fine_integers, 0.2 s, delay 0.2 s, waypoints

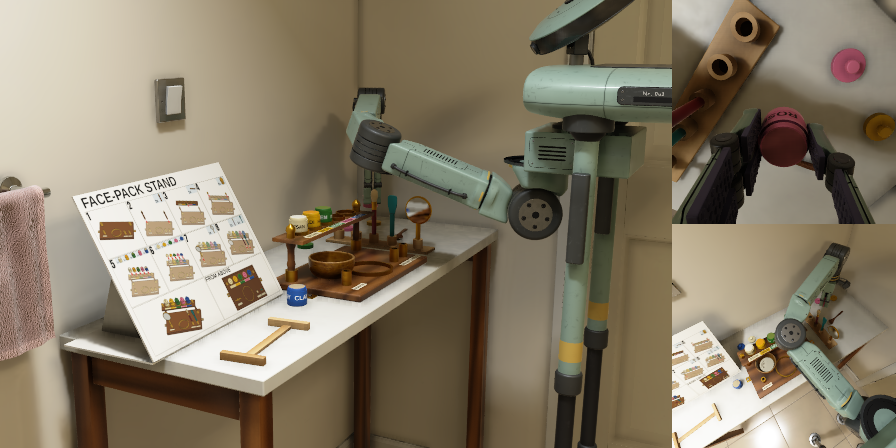R 717 -243 910, 1 -1 -100, 58 -82 1, 38. Base. Camera -208 1742 1324, 45 -87 -22, -89 -46 0
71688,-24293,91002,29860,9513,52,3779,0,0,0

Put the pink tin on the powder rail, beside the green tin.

72710,-17397,93250,28005,14135,52,2820,-9,21,-1
